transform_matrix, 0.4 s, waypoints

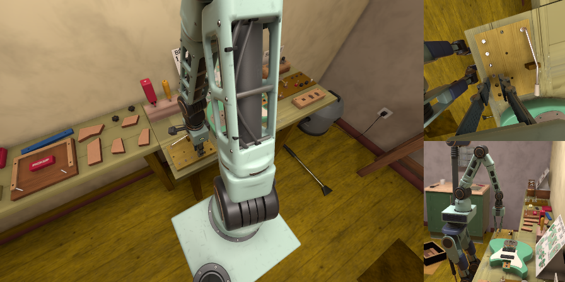R 328 -25 45, 1 0 -100, 100 0 1, 24. Base. Camera -19 101 669, 48 -27 -83, -49 -87 0
matrix: 0.003 1.000 0.007 0.328 1.000 -0.003 -0.003 -0.025 -0.003 0.007 -1.000 0.045; gripper: 0.024
base: 0.000 0.000 0.000

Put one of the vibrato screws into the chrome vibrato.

matrix: 0.002 1.000 0.006 0.328 1.000 -0.002 -0.002 -0.026 -0.002 0.006 -1.000 0.028; gripper: 0.018
